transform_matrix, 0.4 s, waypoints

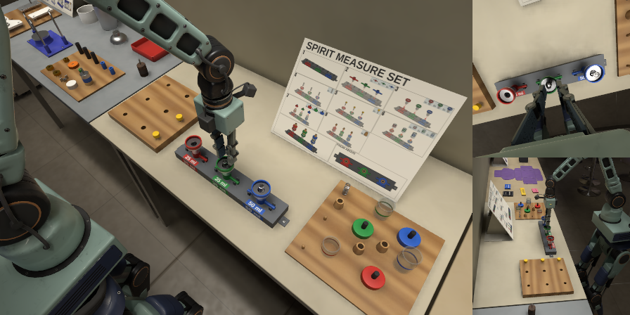R 419 -137 985, 0 -1 -100, -14 -99 1, 26. Base. Camera 49 -462 1587, 49 38 -78, 55 -83 -6
matrix: 0.991 -0.135 0.004 0.419 -0.135 -0.991 -0.006 -0.137 0.005 0.005 -1.000 0.985; gripper: 0.026
base: 0.000 0.000 0.000

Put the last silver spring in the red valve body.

matrix: 0.991 -0.136 0.001 0.478 -0.136 -0.991 -0.005 -0.275 0.002 0.005 -1.000 0.990
